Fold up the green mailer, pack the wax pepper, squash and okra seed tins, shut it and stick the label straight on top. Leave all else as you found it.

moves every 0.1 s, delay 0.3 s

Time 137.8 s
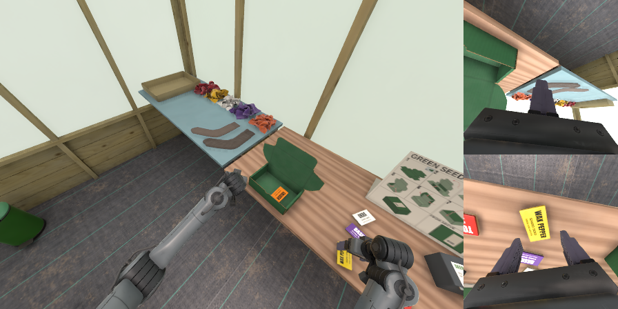C547 R615682288509598519410499544072e552655216 L502661365505576565404486524000e436633265

R503530500
R502531499
R501526499500500499478
R501518500
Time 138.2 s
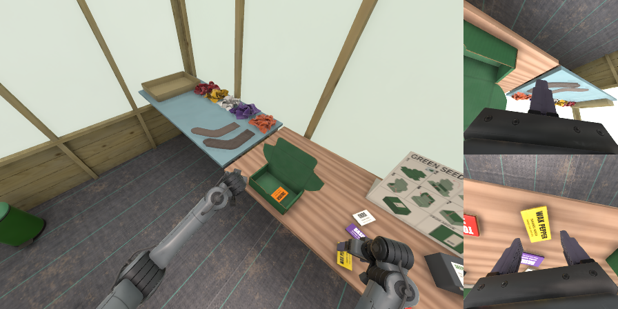C547 R616689288509598519411500545072e554655213 L502661365505576565404486524000e436633265

R500510500
R500505501
hold
R500500500
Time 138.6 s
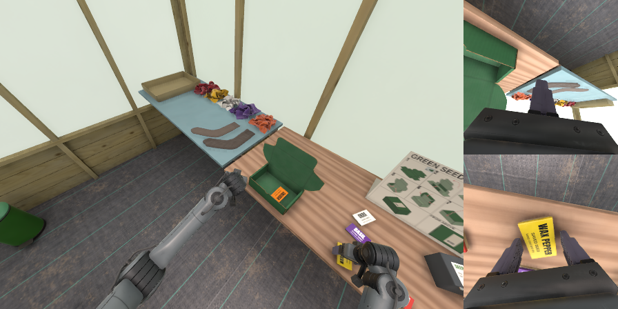C547 R616697288510598518411501545072e557656208 L502661365505576565404486524000e436633265

R500498500
R499492501
R497483503500500500493
R492471510500502500504
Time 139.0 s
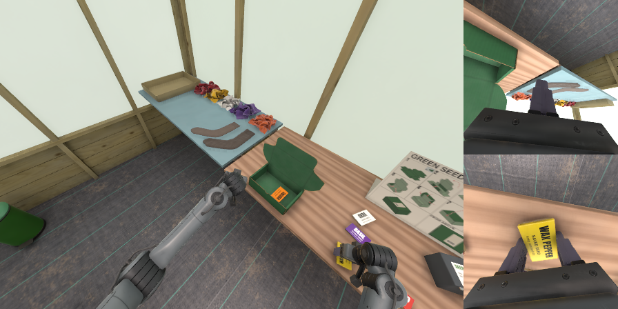C547 R616698288510598519411501545055e557656208 L502661365505576565404486524000e436633265

R488464516500503500500
R492475512
R498492504
hold
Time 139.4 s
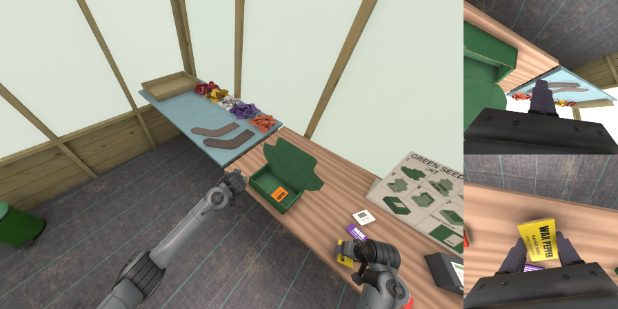C547 R613688291510598519411501546055e556655213 L502661365505576565404486524000e436633265

hold
hold
hold
R486495516500502500500
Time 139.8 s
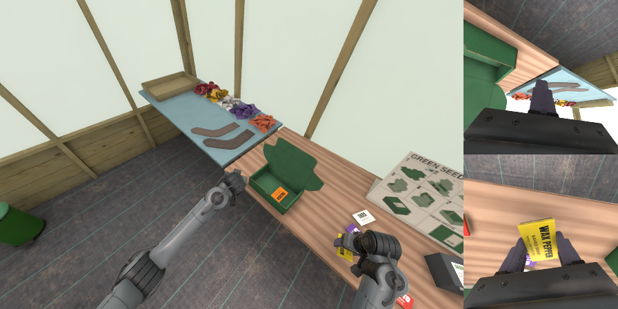C547 R612684293510598518412501547055e556655214 L502661365505576565404486524000e436633265

R471490532500504500500
R467488538500504500500
R467488538500504501500
R467489537500505501500
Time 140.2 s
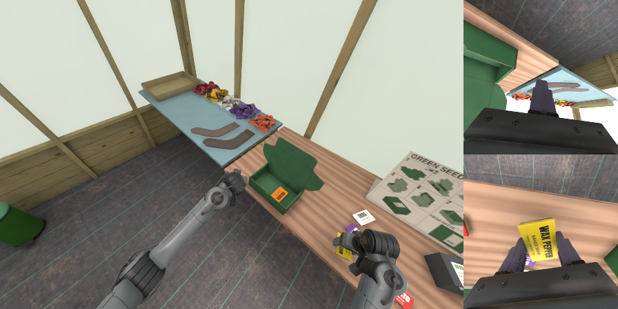C547 R606682300511598518413501550055e559655216 L502661365505576565404486524000e436633265

R467489536500505500500
R468490537501504500500
R469491538501504500500
R470493539501506500500
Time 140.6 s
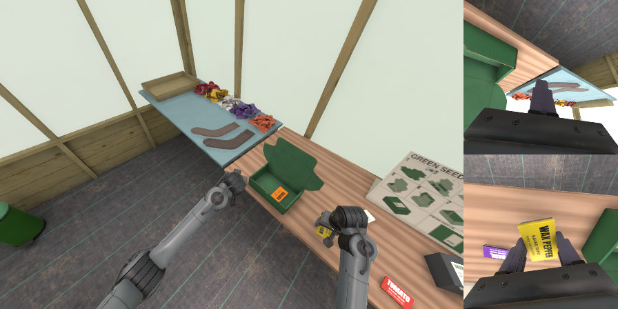C547 R591677317512598516417501556055e564652225 L502661365505576565404486523000e436633265

R471494540500507501500
R471496540500507501500
R471498541501508500500
R473500541501509500500
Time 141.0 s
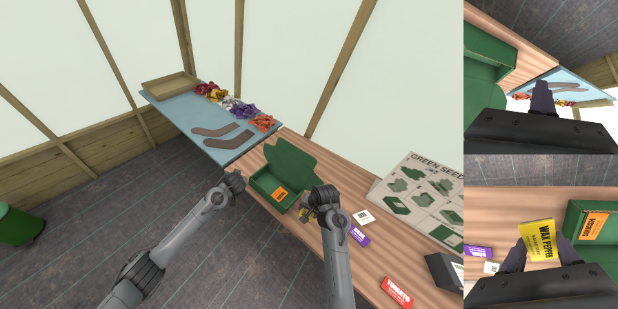C547 R579675332514598516422501562055e566646239 L502661365505576565404486523000e436633265

R474502541501508500500
R478511535501506500500
R484521525500505501500
R491535512
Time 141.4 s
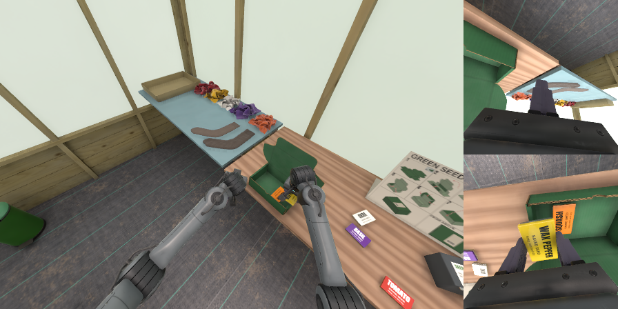C547 R567674350516598514430501572055e564635256 L502661365505576565404486523000e436633265

R497544503
R499536499501500500500
R499521499501500500517
R499509500
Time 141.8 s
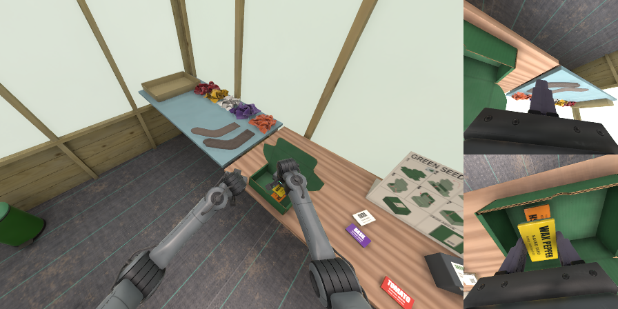C547 R562688359516598513435501576055e561628262 L502661365505576565404486523000e436633265

hold
hold
hold
hold
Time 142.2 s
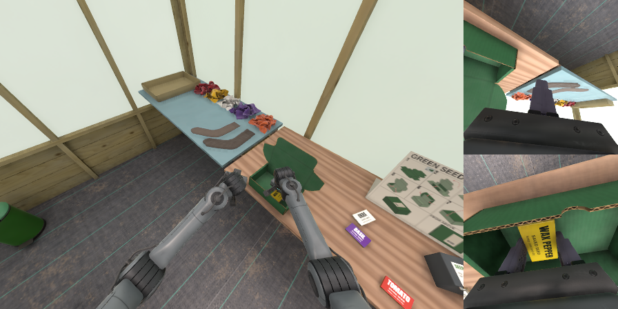C547 R561694359516598514435500576055e560628262 L502661365505576565404486524000e436633265

hold
hold
R500477500
R501456499
R506454497
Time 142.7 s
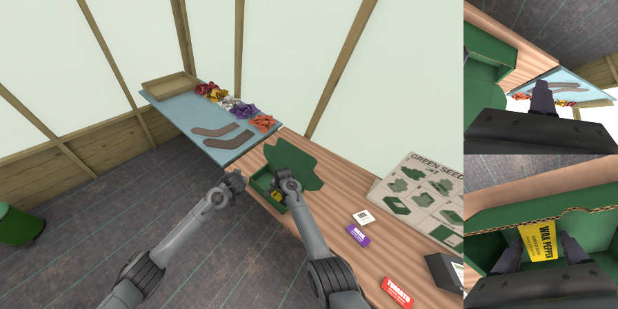C547 R561694359516598514435500576072e560628262 L502661365505576565404486524000e436633265

R513464490
R526480480499502500500
R537493472499503500500
R541499468500503500500
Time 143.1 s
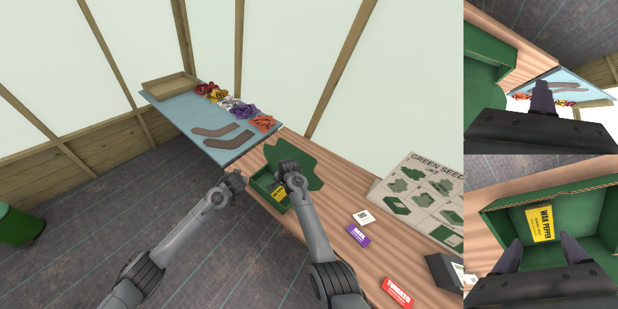C547 R565675356516598514435500576072e563631259 L502661365505576565404486524000e436633265

R541500468500504500500
R541500469499504500500
R541500472500503500500
R543501474500504499500
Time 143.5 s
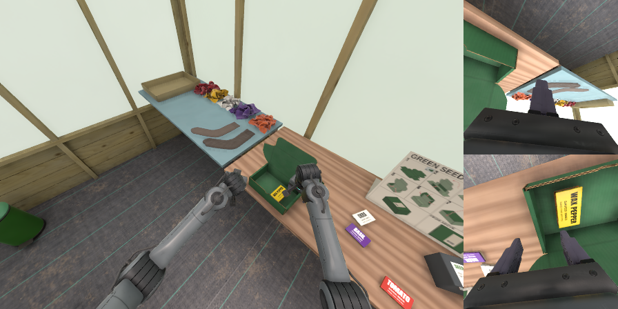C547 R581674344516598513439500579072e570640248 L502661365505576565404486524000e436633265

R545502476499505499500
R548504480500505500500
R550505485500506500500
R552507490500507500500
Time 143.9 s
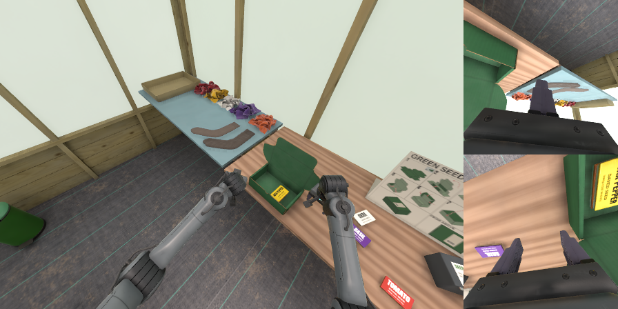C547 R600674332518598511444500583072e575644239 L502661365505576565404486524000e436633265

R552507495500507500500
R550507498500507499500
R549506501500507499500
R550507502500508500500
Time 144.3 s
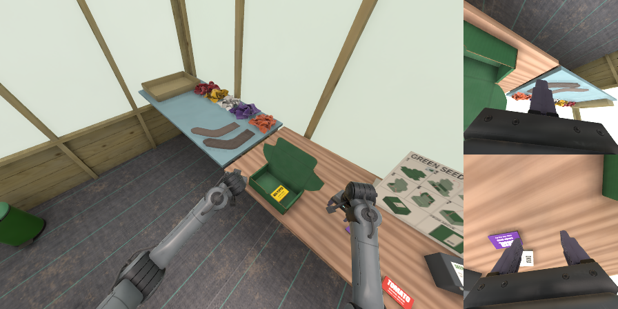C547 R623677327518598510452500588072e582642238 L502661365505576565404486524000e436633265

R551507504500508500500e527476514
R551507504500508499500
R547506504500507499500
R528504502501504500500
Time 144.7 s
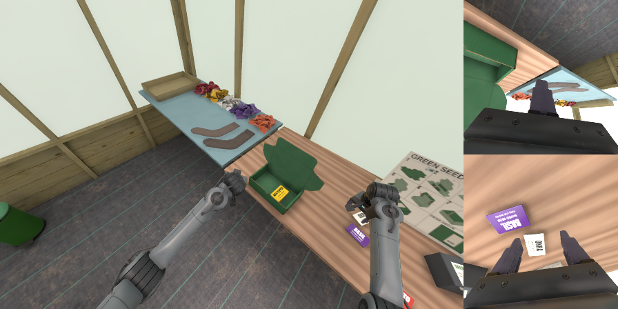C547 R645681328519598507463500593072e592634244 L502661365505576565404486524000e436633265

hold
R499502500
hold
hold
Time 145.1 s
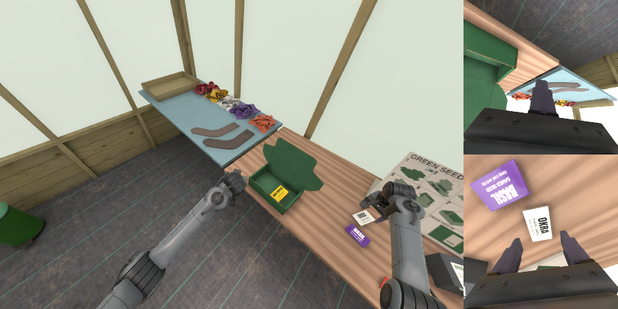C547 R659682328520598507470500595072e599626248 L502661365505576565404486524000e436633265

hold
hold
R501515499
R502529499
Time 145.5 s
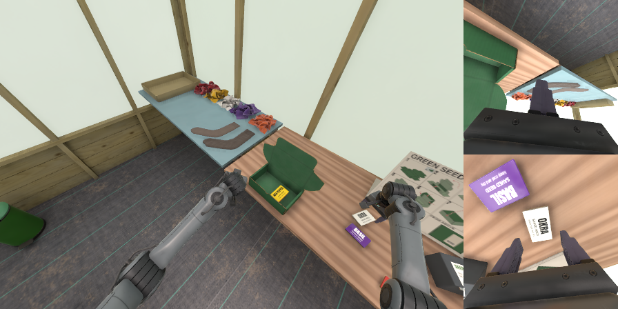C547 R659682328520598507469500595072e599626248 L502661365505576565404486524000e436633265

R502531499499500500500
R502526500500500500478
R501518501
R500511500
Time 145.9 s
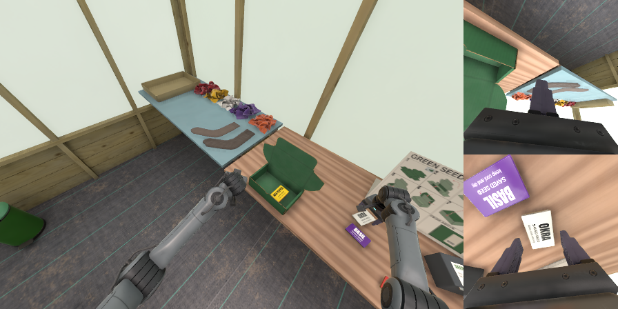C547 R659694328520598506469501595072e600624250 L502661365505576565404486524000e436633265

hold
R500501500
hold
R500499500
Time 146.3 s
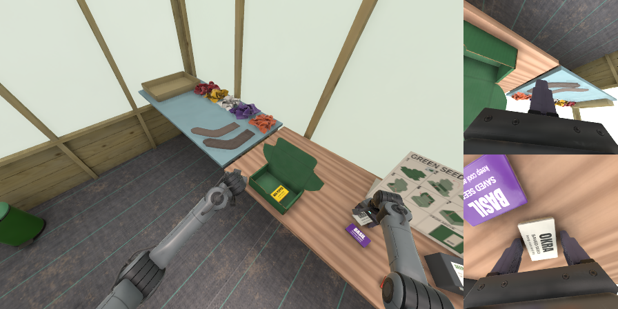C547 R660698328520598507469500595056e600622251 L502661365505576565404486524000e436633265

R499493500
R496483501500500500493
R488471504500499500504
R481465506500498500500
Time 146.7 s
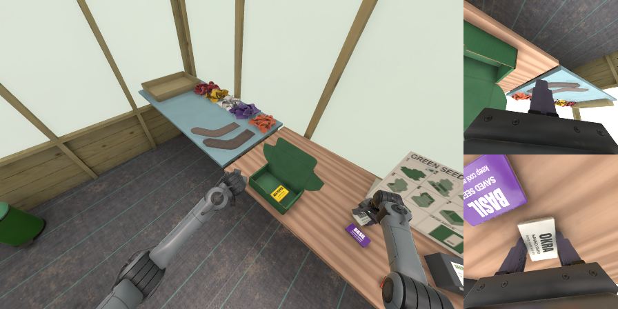C547 R659695328520598506469500595055e600623251 L502661365505576565404486524000e436633265

R486476505
hold
hold
hold
